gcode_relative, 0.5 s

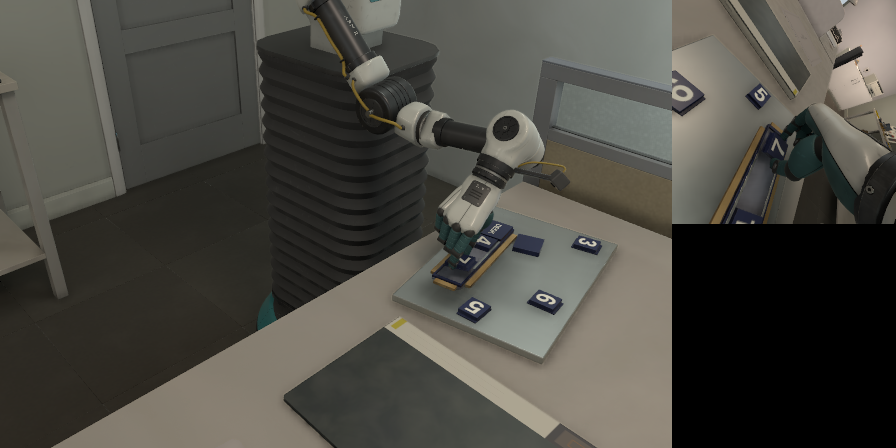R 527 -311 800, -19 -5 -98, 13 -99 2, 21, tips 14 18 124, 15 65 126, 7 44 67, -10 42 60, -22 40 54. Base. Camera 1008 -1117 1419, -59 62 -52, 72 69 0

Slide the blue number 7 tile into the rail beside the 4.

G91 G1 X-0.1 Y-0.4 Z-3.9 A0.0 B0.0 C0.0 S5.9
M100 (little) 0.8 0.0 1.1
